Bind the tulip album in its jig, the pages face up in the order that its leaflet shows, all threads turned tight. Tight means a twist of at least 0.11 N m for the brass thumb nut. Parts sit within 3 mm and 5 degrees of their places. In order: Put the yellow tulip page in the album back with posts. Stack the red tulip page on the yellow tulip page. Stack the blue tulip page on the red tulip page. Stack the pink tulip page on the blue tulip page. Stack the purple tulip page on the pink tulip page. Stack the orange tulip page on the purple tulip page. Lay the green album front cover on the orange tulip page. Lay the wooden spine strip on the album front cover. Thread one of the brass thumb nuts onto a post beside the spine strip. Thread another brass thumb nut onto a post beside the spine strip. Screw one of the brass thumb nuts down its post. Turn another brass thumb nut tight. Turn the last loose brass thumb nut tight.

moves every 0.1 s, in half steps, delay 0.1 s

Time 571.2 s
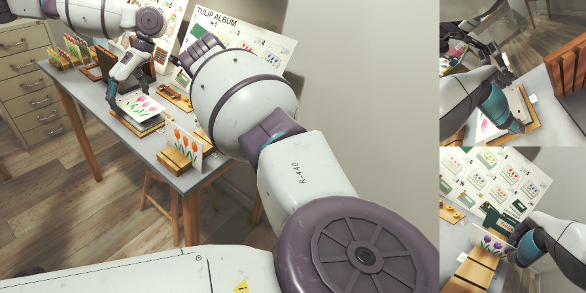C544 R513616398500600500567500574014t521541653i534575655m509575654e530555266 L434629438504600501567496574097t521501653i530382655m506384654e345562452

Rt501501501i500497500m500498500
Rt501504501i500494500m500495500
Ri500494500
Rt500506500i500494500m500495500
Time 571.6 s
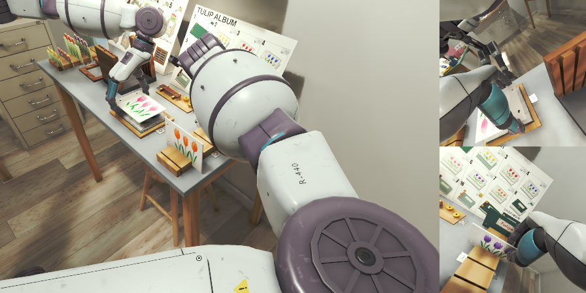C544 R513616398500600501567500574009t521543654i534571655m509572654e530555266 L434630437504600501567496574097t521501653i530382655m506384654e345562452

Rt500506500i500494500m500495500
Rt500506500m500495500
Rt500502499i500498499m500500499
Rt500507497i499496498m500499499
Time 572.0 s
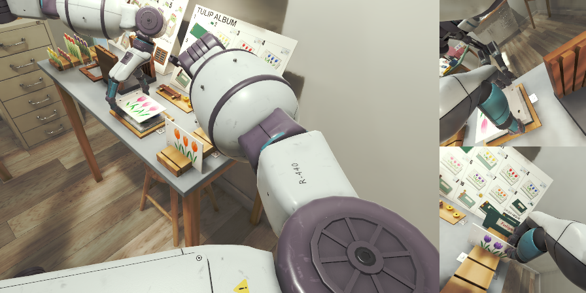C544 R513616398500600501567500574000t521547654i534567656m509567655e530555266 L434630437504600501567496574097t521501653i530382655m506384654e345562452

Rt501513495i498493497m499496497
Rt502516494i498491496m499494497
hold
hold
Rt501515495 Lt501489501i499508501m501503500
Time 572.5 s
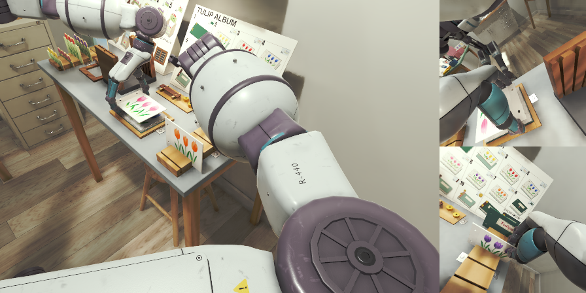C544 R513616398500600501568500574000t522548653i534566655m509567653e530555266 L434630437504600501567496574097t521501653i530382655m506384654e345562452

L500504500
L500508500
L500510500e500498500
Re498492501 L500510500e504496500
L500510500
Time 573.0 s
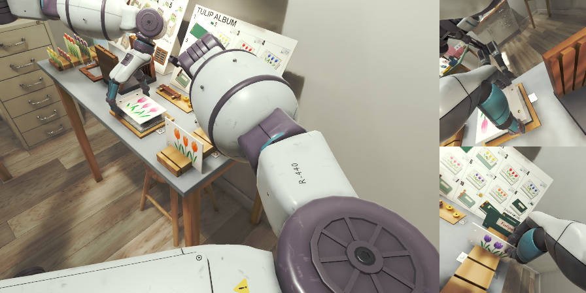C544 R513616398500600500568500574000t521548653i534566654m509567653e530555266 L434631437504600501567496574097t521501653i530382655m506384654e345562452

L500508500t500495501i500504501m500501500
Lt500501500i500500501m500499500
R500500500 L500500500i500499500
hold
